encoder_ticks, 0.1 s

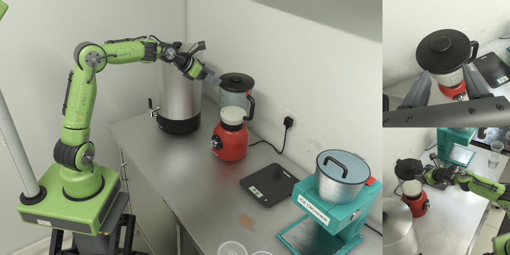R joints 13 20 -38 89 2 21 -163, 400 -412 1295, 41 -72 -57, -88 -48 -2, 59. Torso joints 286. Camera -702 -547 1863, 79 16 -59, 20 -98 0
2199,2276,1618,3059,2072,2289,189,59,286

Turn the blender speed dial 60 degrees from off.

2119,2204,1611,3266,2149,2111,177,55,286
